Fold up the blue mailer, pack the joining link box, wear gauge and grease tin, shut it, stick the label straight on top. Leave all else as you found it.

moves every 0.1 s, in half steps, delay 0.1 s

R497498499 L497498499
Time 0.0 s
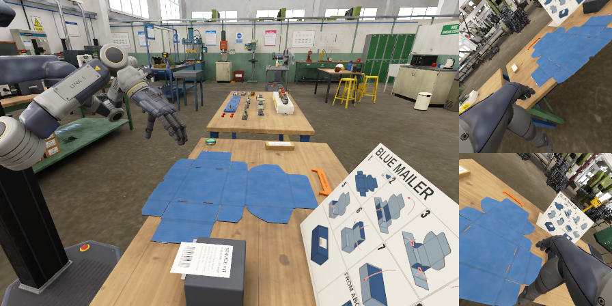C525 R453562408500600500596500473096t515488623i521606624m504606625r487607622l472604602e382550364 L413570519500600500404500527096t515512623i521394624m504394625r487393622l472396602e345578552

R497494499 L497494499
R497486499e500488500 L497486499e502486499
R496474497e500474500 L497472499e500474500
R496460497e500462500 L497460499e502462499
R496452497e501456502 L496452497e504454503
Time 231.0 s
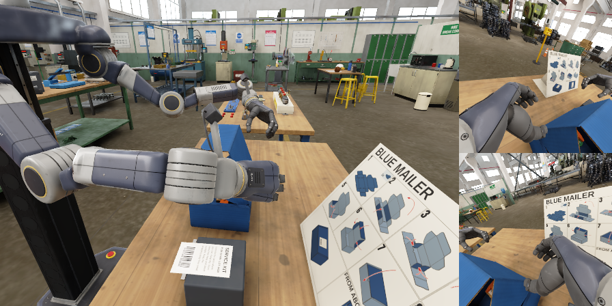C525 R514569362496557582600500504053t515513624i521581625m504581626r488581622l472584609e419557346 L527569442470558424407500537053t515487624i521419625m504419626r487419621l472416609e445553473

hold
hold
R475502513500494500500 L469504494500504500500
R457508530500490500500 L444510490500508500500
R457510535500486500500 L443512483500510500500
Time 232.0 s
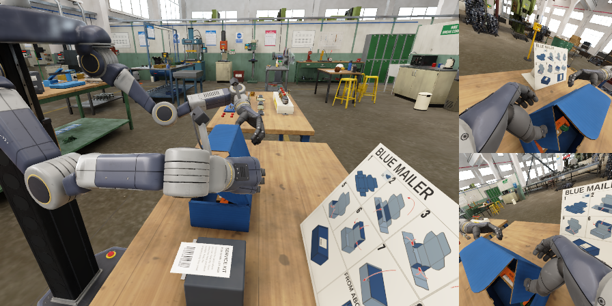C525 R504572372485558580598500518053t515513624i521581625m504581626r488581622l472584609e415563349 L514572434461558428412500548053t515487624i521419625m504419626r487419621l472416609e438561469

R491510525501500493500 L484512479499500494500
R488510516499500485500 L485508490497500486500
R486508508495500475500 L485508497495500475500
R487510505494500469500t501503501 L485510501496500468500
R484512504496500472500 L483512502496500472500t500497500
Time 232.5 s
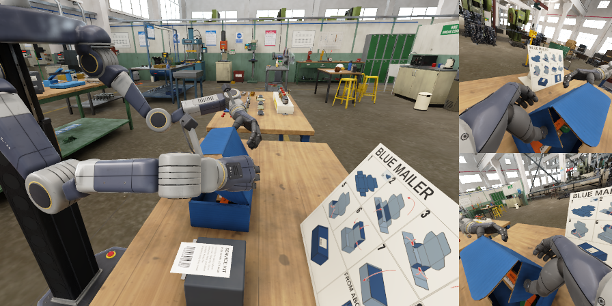C525 R502575377492561579597487520055t514511624i521581625m504581626r488581622l472584609e411569353 L510575431468561427414513549055t515489624i521419625m504419626r487419621l472416609e433567466

R483514502497502479500t502503501 L482514501496500480500
R481516503498502483500 L482516501496498484500t500497500
R482518505499500485500t501503500 L483518502497498486500
R482518505499500485500 L483518502497500486500t501497500
R484520504497500486500t500502499 L483518502499500485500
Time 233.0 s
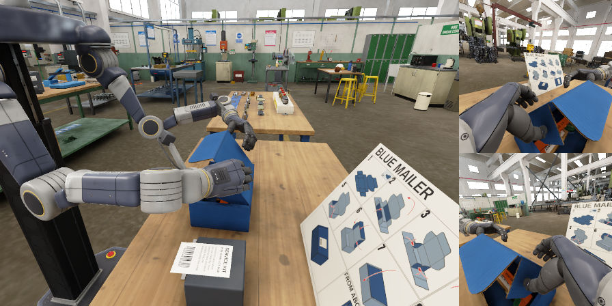C525 R498579377504563577593470520053t515513625i521581625m504581626r488581622l472584609e403576356 L506579431480563425417530548053t515487624i521419625m504419626r487419621l472416609e425574465

R482520505496500484500 L482518501498500483500
R482520505498500483500 L480520502496500484500
R482524505498500480500t500499500 L481524503497500481500
R482524505498500480500 L481524503497500481500
R488514502498500488500t501499500 L488516502498500488500t501501501i500501500
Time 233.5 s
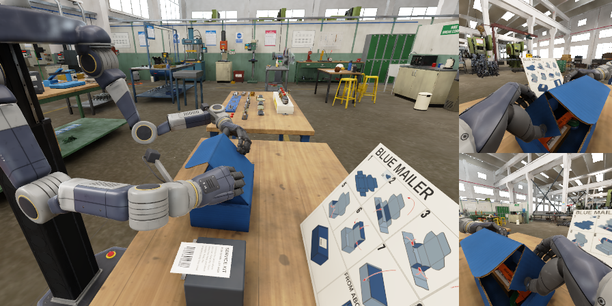C525 R494585378514564576587456521052t515515624i521581625m504581626r488581622l472584609e396580360 L503585432490564424424544547052t515485624i521418626m504418626r487419621l472416609e417578465

Rt501498500
R498502501 L497504499
Lt502501500m499502500
Rt502499501
R496496497 Lt502501500
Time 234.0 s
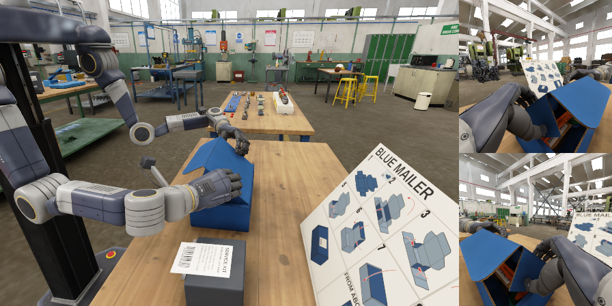C525 R493587378517564575586453521053t514513624i521581625m504582626r488581622l472584609e394582361 L502586432493564423425547547053t514486625i521419626m504418626r487418621l472416609e415580465

R488482482m499499499 Lm500502499
R479466466 Lt502501499
R476458470501502502500 Li499501499m500503499
R479456486499506503500t500501499 Lt502502500
R478450501498514508500t499501500m501500501
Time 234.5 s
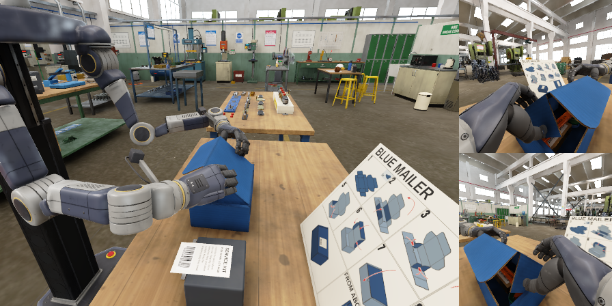C525 R489579372517564575587454519053t516512625i521581625m503580625r488581622l472584609e393582359 L502586432492564423425547547054t515487624i521419625m504418625r487418621l472416609e415580465

R474446510497522515500t499500500 Li500501500r500500501
R472448515495528521500 Li500501501
R473452517494530522500 Lt501500500m500503500
R476458518492530523500
R478464519490528524500 Lt501499500r500501500
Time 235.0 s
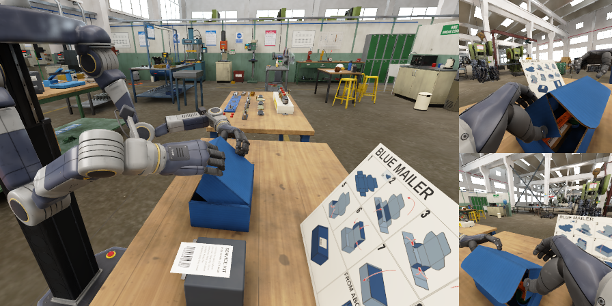C525 R483566376523572566596471498053t515513625i521581625m504581626r488581622l472584609e388584362 L502586432492564423425547547055t515488624i520419626m504418625r487418622l472416609e415580465

R484468520487524523500 Li501502500
R487474523486522524500 Lm500504500
R498486538480516522500 Lr501501499
R507498555472508520500
R516508575469504519500 Lt501498500
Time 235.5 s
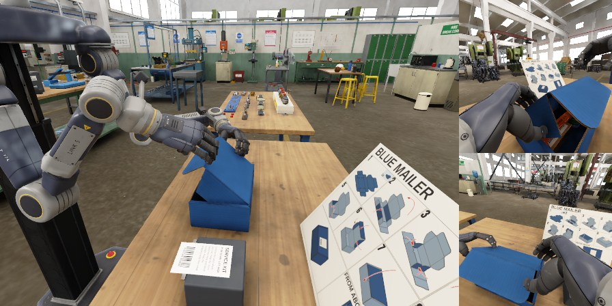C525 R481562384517586548598490484053t515513625i521581625m504581626r488581622l472584609e397581362 L502586432493564423425547547054t515488624i521419626m504419625r488419621l472416609e415580465

R520514587468502517500 Lr500501500
R519520581473502513500
R517524568478500510500 Lr499500500
R513534550485500506500e516490512
R510540535492500502500 Lt501498500
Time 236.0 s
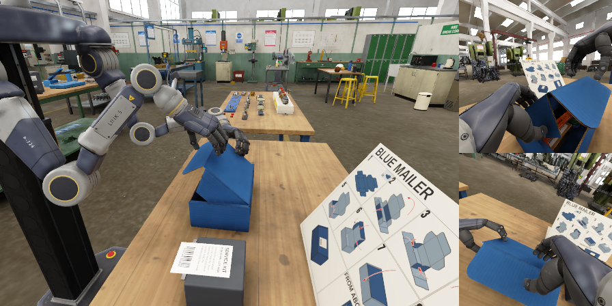C525 R486567402507596527599498484053t515513625i521581625m504581626r488581622l472584609e407575367 L502586432492564423425547547054t515488624i521419626m504419625r488418621l472416609e415580465

R505528518 Li499501499
R500508504500500500500 Lt501497500
R497498499 Lm499504499
Li500501500
R497500499
R502508499500500496500
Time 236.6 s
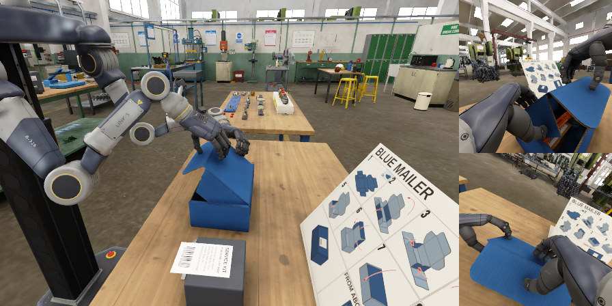C525 R487572405506597525599498484053t515513625i521581625m504580626r488581622l472584609e406576368 L502586432492564423425547547054t515488624i521419625m503419625r487418621l472416609e415580465

R506516499498500492500 Lm500505500
R510520497498500488500 Li500501501
R514522497499500485500 L498498501
R510522497498500483500t500502500 L499492507
R504524498496500480500 L501486515
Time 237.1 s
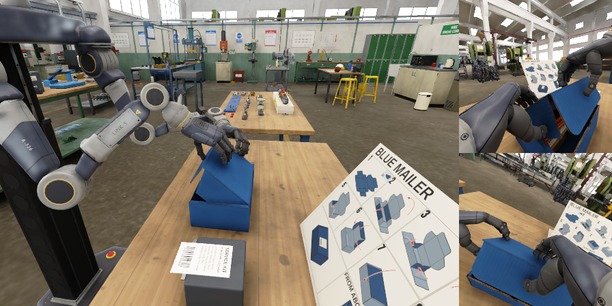C525 R490577405515596524598488484055t515511625i521581625m504580626r488581622l472584609e402579368 L502586432492564423425547547053t515487624i521420626m503420626r487418621l472416609e415580465

R493528499496500472500t499503500 L502474524i500499500m501503499
R483530502494500469500t499504499 L503466530m501499500
R479530503494500469500 L503462530502498499500t500501500m500496500
R480530502496500472500i500498500m500498500l500494500 L501464527505496497500
R485532501496500477500t500506500i500496500m500496499r500498500 L495464523511490494500t499502500
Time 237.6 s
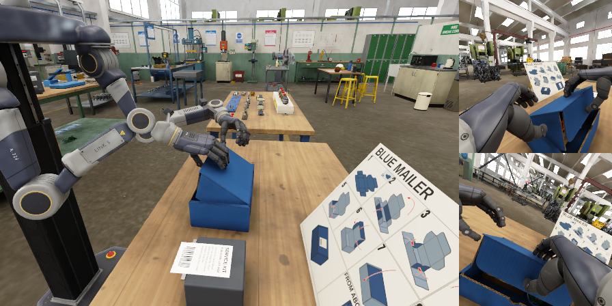C525 R488584405539590520592463485054t516512624i521581625m504581626r488582622l472583609e384586369 L503579439493565424425547547051t516486624i521419626m504421625r487418621l472416609e418578467

R487532501497500479500t500504500m500497499r500499500 L491462521515484490500m500499500
R488526502498500483500m500496500l500497500 L489462517520480487500
R487518505497502490500t499503500m500497500 L488464516525478487500
R482508510497502499500t499502500i501500500 L486466512525478487500
R477500517496502505500t500501500 L485468510524478485500
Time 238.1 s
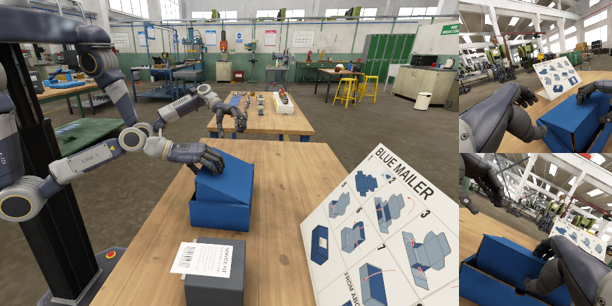C525 R485589406552584517585450486053t515513624i521579625m504582626r488582622l473576609e369589371 L501569446515578439422547541053t515487624i521419626m504419625r487418621l472416609e413581467

R475498521495504507500i500501500r500499500 L484470509524476485500
R476500518498504508500i499500500 L486472508524478485500
R476508511501502513500t500499500i500502500m500499499l500505500 L491482505515488490500
R478518505502500520500 L496494502505496497500
R481520503503500521500m499497499l500505500
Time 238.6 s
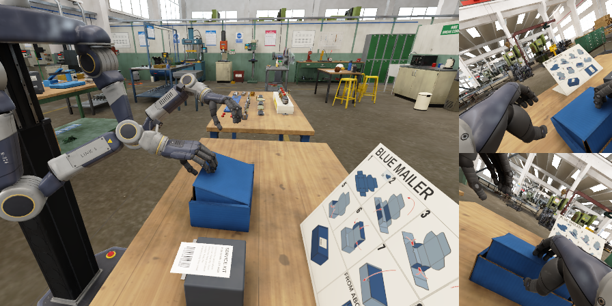C525 R479590409543589514590459485054t515513624i521581625m504583625r488582622l473580609e370589371 L499564448531584456421549537053t515487624i521419626m504419625r487418621l472416609e407583467

R483520502504500523500l500504500 L497498499
R487520501504500520500r500499499
R488518500503500519500m500496500l500501500 L497498499
R491516500501500515500m500496500
R494514501502500512500m500496500
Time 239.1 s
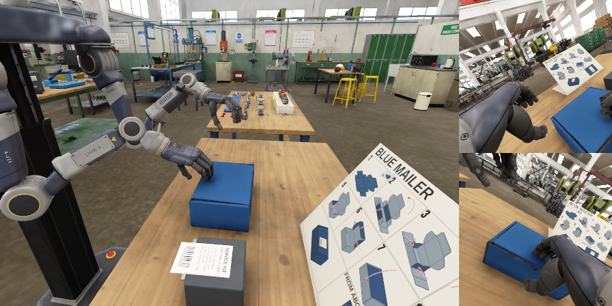C525 R475595410528595516595474485054t515513624i521581625m504582625r488581621l473583609e374589371 L499564448531584456421549537053t515487624i521419626m504419625r487418621l472416609e408583467

R497510499m500496500r500500501
R497504499
R497502499501500502500
Rm500497500
hold
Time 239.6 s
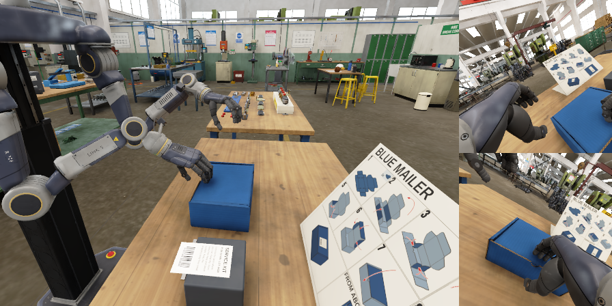C525 R475597410524596517596479484053t515513624i521581625m504581625r488581622l473583609e375588371 L499564448531584456421549537053t515487624i521419626m504419625r487418621l472416609e408583466

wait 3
L499500498
Rm500498500
hold
L497500499
hold
Rt500505500i500496500m500495500r500496500l500495500
R496492500t500512500i500488500m500488500r500489500l500488500
R491478500t500508500i500496500m500498500r500494500l500495500
R484454504501500497500t501520496i499491498m500495499r500495499l500496500
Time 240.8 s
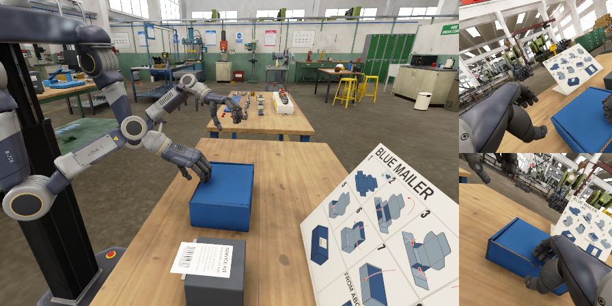C525 R474596410523596517597479484038t515520624i521573626m504573625r488574622l473575609e375588371 L499564448531584456421549537053t515487624i521419626m504419625r487418621l472416609e407583466

R476436506498500492500t503530491i499485496m500492498r500497499l500497500
R464424506498500483500t500498501i500498500m500497500r500497500
R458424502495500475500t499492503i500503502
R465456483493500474500t498484504m500501501
R476490461492502473500i500501501 L497498499
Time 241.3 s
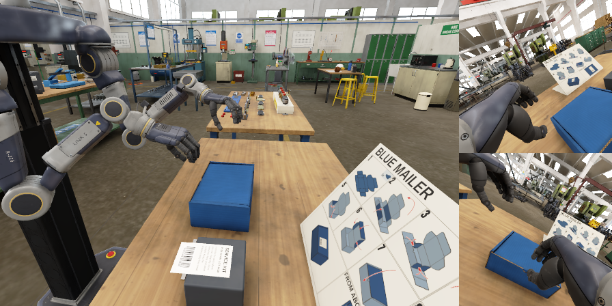C525 R467578409539591514592463485027t515528624i521569625m504571625r488570622l473572609e370589371 L499564448531584455421549537053t515487624i521419626m504419625r487418621l472416609e407583467

R476508431490502474500t500496501
R471514409489502476500
R469518398490504478500
R470518396490504478500
R470518396491504480500
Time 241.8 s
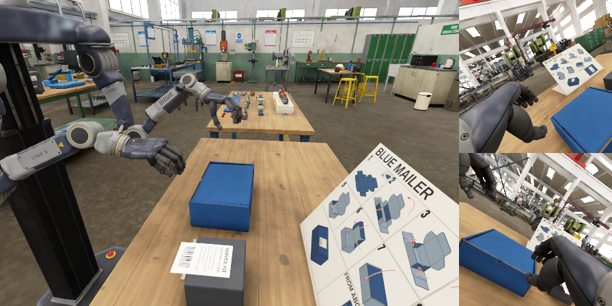C525 R461581388556582506582445487030t515524625i521569626m504570625r488570622l473572609e343586375 L499564448531584456421549537053t515487624i521419626m504419625r487418621l472416609e407583466

R472518395491504480500
R473522396489504481500
R472524395490506482500
R474524394492506481500
R476526394491506480500
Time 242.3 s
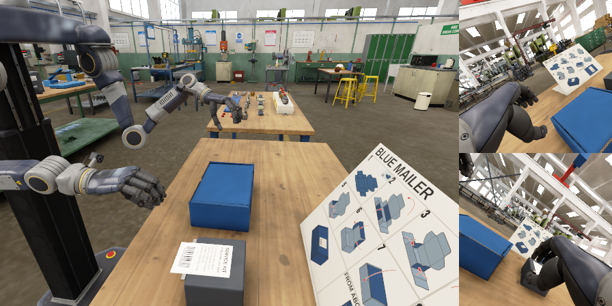C525 R454586360570571497571430490030t515524625i521569626m504570625r488570622l473572609e324578371 L499564448531584455421549537053t515487624i521419626m504419625r487418621l472416609e408583466

R483528402490506478500
R490528419492504477500
R503530448495504478500
R518532474496504480500
R540532490497502481500
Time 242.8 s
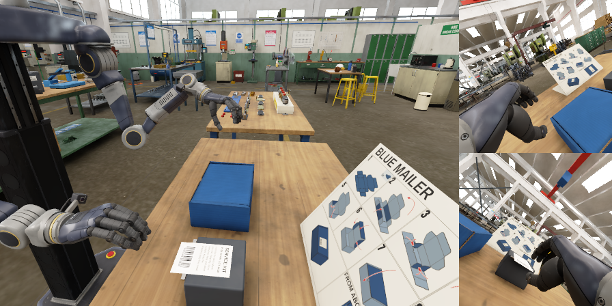C525 R454594338584554490553416493030t515524625i521569626m504570625r488570622l473572609e322571347 L499564447531584456421549537053t515487624i521419626m504419625r487418621l472416609e408583466

R554532495498500483500
R538520499
hold
R496498502499500498500
R496498502
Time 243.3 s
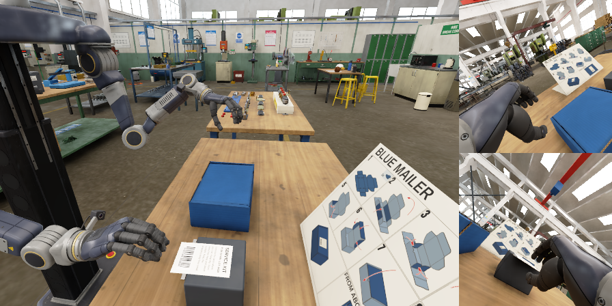C525 R462599337588547490547412494030t515524625i521569626m504570625r488570622l473572609e331577347 L500564448531584456421549537053t515487624i521419626m504419625r487418621l472416609e408583466

hold
R503500501
R513502499
R526502497
R529502495
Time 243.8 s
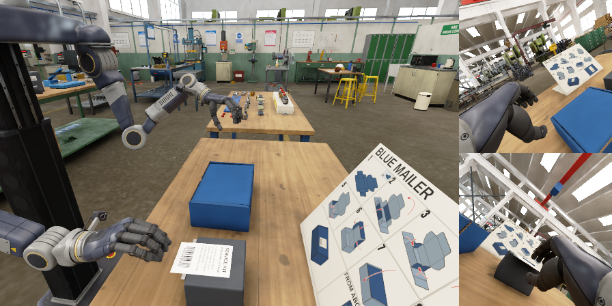C525 R464599337588547490546412494030t515524625i521569626m504570625r488570622l473572609e333577347 L499564448531584456421549537053t515487624i521419626m504419625r487418621l472416609e407583466

R528502496
R526500497
R524498498
R520498498
R518498499500502500500
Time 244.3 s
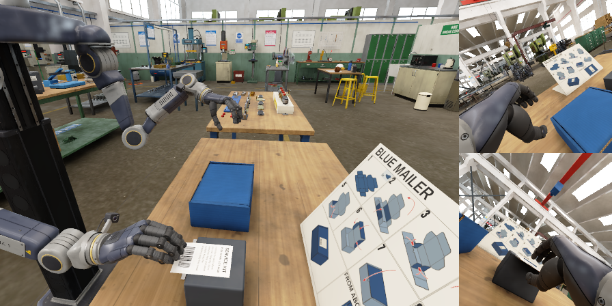C525 R472600336588547490546412494030t515524625i521569626m504570625r488570622l473572609e341581347 L499564448531584456421549537053t515487624i521419626m504419625r487418621l472416609e407583466

hold
hold
R498498501
hold
Rt500505500i500494500m500496500r500495500l500496500
Rl500495500
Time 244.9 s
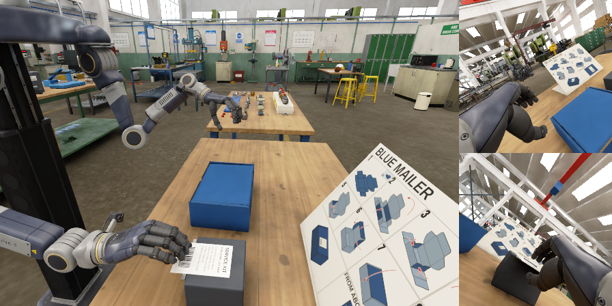C525 R474599336588547489546412494029t515525625i521569626m504569625r488570622l473572609e342582348 L499564448531584456421549537053t515487624i521419626m504419625r487418621l472416609e407583466

Rt500505500i500493500m500495500r500494500l500495500
Rt500505500i500493500m500495500r500495500l500495500
Rt500504500i500493500m500495500r500495500l500495500
Rt500505500i500493499m500495500r500494500l500495500
Rt500505500i500493499m500495500r500494500l500495500
